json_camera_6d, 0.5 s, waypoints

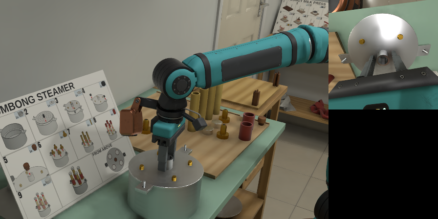R 6 132 1165, -8 92 39, -37 34 -87, 47. Camera 1514, 7 -92 -39
{"arm": {"position": [0.006, 0.132, 1.165], "rotation": [0.925, 0.211, -0.315, -0.371, 0.337, -0.865], "gripper": 0.047}}

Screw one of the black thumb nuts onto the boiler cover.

{"arm": {"position": [0.009, 0.106, 1.155], "rotation": [0.929, 0.206, -0.308, -0.363, 0.340, -0.867], "gripper": 0.042}}
